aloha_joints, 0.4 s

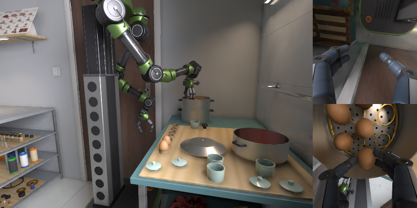R joints -47 32 71 37 -93 107, 438 247 969, 2 -3 -100, 56 -82 4, 33, tips 0 -24 145, 12 25 146, -12 26 147. L joints -2 -40 101 1 -92 2, 108 220 711, 15 0 -99, -99 0 -15, 64, tips 0 41 145, 12 -40 146, -12 -40 146. Torso joints 714. Base. Camera 506 -1052 1163, -23 96 -18, 97 23 -1
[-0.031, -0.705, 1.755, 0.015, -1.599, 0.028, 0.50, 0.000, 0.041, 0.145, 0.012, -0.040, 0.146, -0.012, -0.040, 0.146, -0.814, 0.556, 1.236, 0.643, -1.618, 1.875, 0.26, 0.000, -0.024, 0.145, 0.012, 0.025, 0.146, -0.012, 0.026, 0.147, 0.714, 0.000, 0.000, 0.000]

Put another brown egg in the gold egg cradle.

[-0.029, -0.705, 1.754, 0.015, -1.598, 0.026, 0.51, 0.000, 0.041, 0.145, 0.012, -0.040, 0.146, -0.012, -0.040, 0.146, -0.813, 0.551, 1.239, 0.644, -1.614, 1.873, 0.14, 0.000, -0.016, 0.143, 0.012, 0.018, 0.144, -0.012, 0.019, 0.145, 0.714, 0.000, 0.000, 0.000]
